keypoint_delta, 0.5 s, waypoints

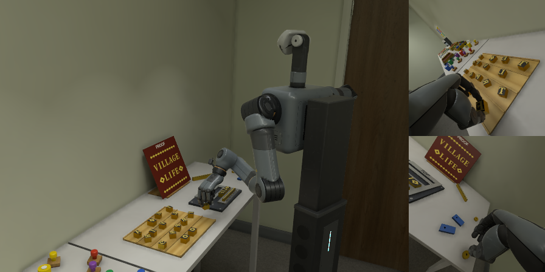R 358 687 2013, -1 100 2, -90 -2 44, 16, tips 17 31 124, 25 63 125, 6 63 125, -13 41 67. L 22 723 1495, -1 100 -1, 69 1 73, 10, tips 16 -28 124, 25 -64 125, 6 -45 64, -13 -42 57. Base. Camera 1613, 1 27 96, 100 -2 0

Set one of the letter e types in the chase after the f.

R500500500t500500500i500500500m500500500r500500499 L530502621511499486514502521t502490498i499511497m500500500r500500500 B500500500
